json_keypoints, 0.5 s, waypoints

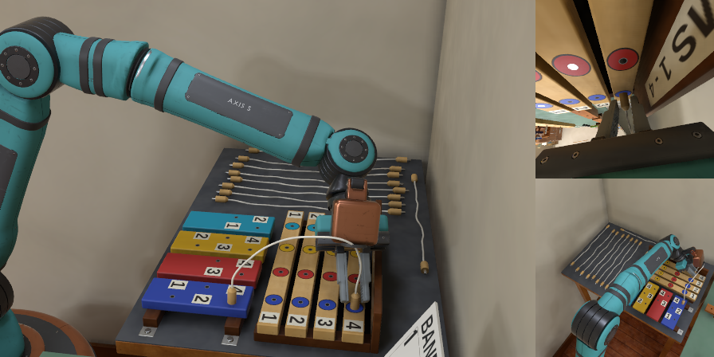R 568 -651 58, -36 -62 -70, 87 -49 0, 21. Base. Camera 45 -1278 642, 46 78 -43, 86 -51 0
{"arm": {"points": [611.2, -576.0, 142.1, 550.8, -640.6, 58.5, 586.1, -660.7, 58.4]}, "base": [0.0, 0.0, 0.000]}

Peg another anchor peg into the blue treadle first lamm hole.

{"arm": {"points": [603.0, -521.6, 204.8, 558.8, -585.1, 110.9, 597.0, -598.7, 110.8]}, "base": [0.1, 0.0, 0.000]}
